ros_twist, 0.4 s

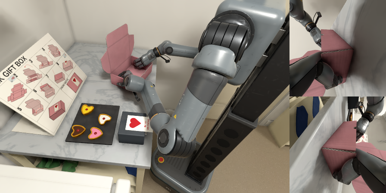R 534 -99 27, 77 -3 -64, 3 100 -1, 7, tips 16 35 123, 24 58 124, 6 59 124, -14 60 122. L 507 125 35, 78 11 -61, -14 99 0, 17, tips 16 -33 123, 25 -69 125, 6 -65 124, -14 -61 121. Base. Camera 33 660 646, 35 -61 -71, -83 -55 6

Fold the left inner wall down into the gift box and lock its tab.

right_twist: {linear: {x: 0.000, y: 0.000, z: 0.000}, angular: {x: 0.00, y: 0.00, z: 0.00}}
right_gripper: {position: 0.000}
right_thumb: {thumb_x: 0.000, thumb_y: 0.000, thumb_z: 0.000}
right_index: {index_x: 0.000, index_y: 0.000, index_z: 0.000}
right_middle: {middle_x: 0.000, middle_y: 0.000, middle_z: 0.000}
right_ring: {ring_x: 0.000, ring_y: 0.000, ring_z: 0.000}
left_twist: {linear: {x: 0.000, y: 0.000, z: 0.000}, angular: {x: 0.00, y: 0.00, z: 0.00}}
left_gripper: {position: 0.001}
left_thumb: {thumb_x: 0.000, thumb_y: 0.000, thumb_z: 0.000}
left_index: {index_x: 0.000, index_y: 0.000, index_z: 0.000}
left_middle: {middle_x: 0.000, middle_y: 0.000, middle_z: 0.000}
left_ring: {ring_x: 0.000, ring_y: 0.010, ring_z: -0.004}
cmd_vel: {linear: {x: 0.000, y: 0.000}, angular: {z: 0.000}}
